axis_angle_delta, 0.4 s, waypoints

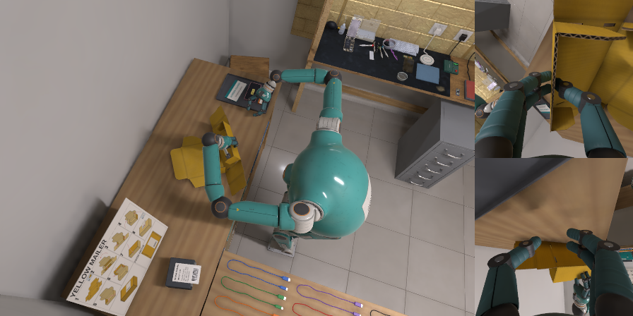R 459 -370 72, 33 63 -70, -89 45 -1, 40, tips 0 -29 145, 12 28 147, -12 28 147. L 480 -72 151, -28 -50 -82, 70 48 -53, 0, tips 0 5 145, 12 -9 146, -12 -9 146. Base. Camera 244 689 1510, 12 -45 -88, -94 -33 4

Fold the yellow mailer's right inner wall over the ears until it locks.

right position: 0.0 0.0 0.0; gripper: 4.0; thumb: 0.0 -0.1 0.0; index: 0.0 0.0 0.0
left position: -3.7 1.4 -1.6; rotation: 0.36 -0.66 -0.66 12.8; thumb: 0.0 -2.9 -2.1; index: 0.0 2.4 -1.3; middle: 0.0 2.3 -1.3
